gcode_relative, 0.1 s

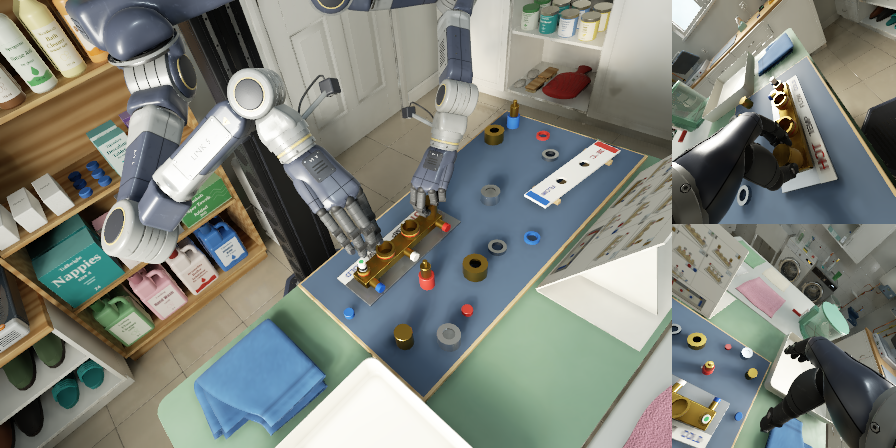R 493 -154 301, 0 0 -100, 100 0 0, 96, tips 15 -12 123, 21 106 124, 4 106 125, -13 107 122, -28 104 102. L 412 108 79, 0 1 -100, -18 98 1, 26, tips 18 -26 124, 24 -66 125, 5 -68 125, -10 -41 58, -22 -41 52. Base. Camera 894 -388 780, -62 33 -71, 64 73 -22

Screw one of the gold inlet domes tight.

T1 G91 G1 X-0.1 Y0.5 Z0.1
T2 G91 G1 X-0.4 Y0.3 Z-0.1 A-0.4 B-0.2 C-9.3 S11.1
T2 M100 (little) -0.3 -1.0 -0.6
